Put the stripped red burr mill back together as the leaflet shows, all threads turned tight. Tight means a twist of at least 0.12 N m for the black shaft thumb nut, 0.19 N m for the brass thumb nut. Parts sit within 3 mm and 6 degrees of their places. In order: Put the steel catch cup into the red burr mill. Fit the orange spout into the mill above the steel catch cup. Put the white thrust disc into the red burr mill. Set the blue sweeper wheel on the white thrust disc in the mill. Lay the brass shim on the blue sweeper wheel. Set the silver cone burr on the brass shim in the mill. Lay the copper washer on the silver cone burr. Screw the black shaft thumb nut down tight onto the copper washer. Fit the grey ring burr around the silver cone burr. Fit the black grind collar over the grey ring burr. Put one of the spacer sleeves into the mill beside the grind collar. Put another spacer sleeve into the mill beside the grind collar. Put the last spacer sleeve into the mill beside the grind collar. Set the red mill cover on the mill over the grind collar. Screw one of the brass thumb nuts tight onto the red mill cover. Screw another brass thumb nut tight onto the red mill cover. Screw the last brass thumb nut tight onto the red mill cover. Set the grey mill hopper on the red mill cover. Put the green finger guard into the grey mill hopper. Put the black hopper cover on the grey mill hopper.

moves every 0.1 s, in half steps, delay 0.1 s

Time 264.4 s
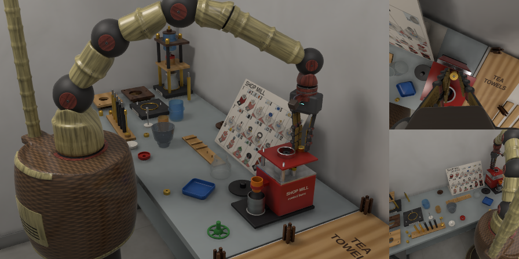C526 R586674580500600499577499436023e488564586

R494496499500604500500
R494496499500606500500
R496496501500606500500
R496496501500608500500
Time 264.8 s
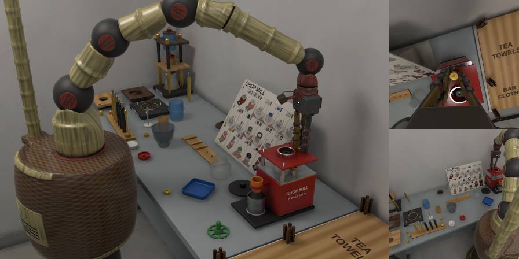C526 R586674580500600499513499401023e488564585

R494496502500608500500
R494496502500606500500
R494496502500606500500
R494496502500608500500
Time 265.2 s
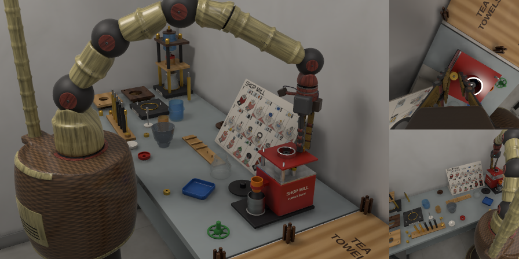C526 R586674580500600499440499420023e488564585

R494496502500608500500
R494496502500606500500
R497496502502606499500
R497496502502606499500
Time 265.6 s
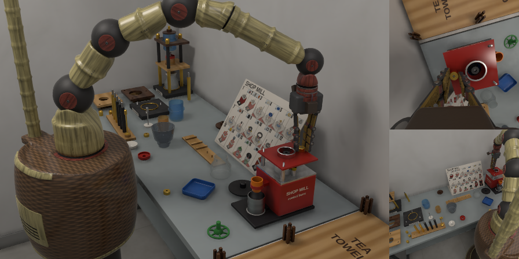C526 R585674580500600499403500475023e488564585

R497496502500608500500
R497496502500608500500
R497496502500606500500
R497496502500606500510
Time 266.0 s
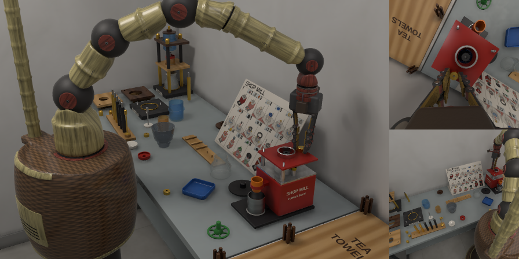C526 R585674580500600500419500558023e488564585

R497496502500608500507
R497496502500594500500
R497496502500522500500
R497496502500446500500
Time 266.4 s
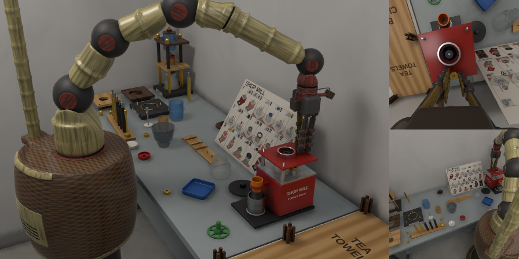C526 R585674580500600500470500595023e488564585

R496496501502406499500
R497496499502398499500
R498496497500396500500
R498496497500396500500
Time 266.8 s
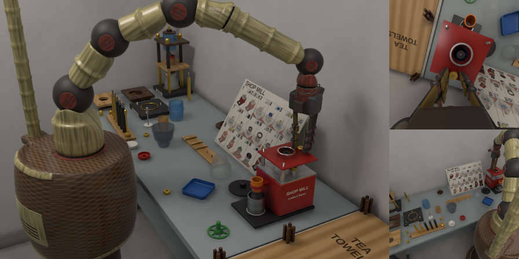C526 R585674580500600500419500559030e488564585

R497496499500398500500
R497494499500398500500
R496494501502398499500
R497496499502398499488
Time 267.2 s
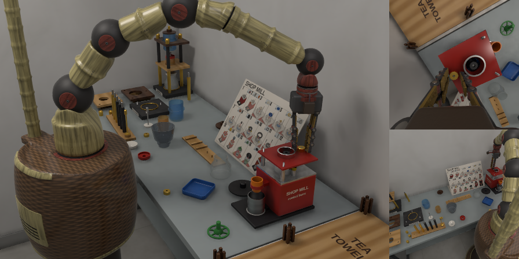C526 R585674580499600500401499488030e488564585

R497496499500398500500
R497496499500404500500
R497496499500438500500
hold
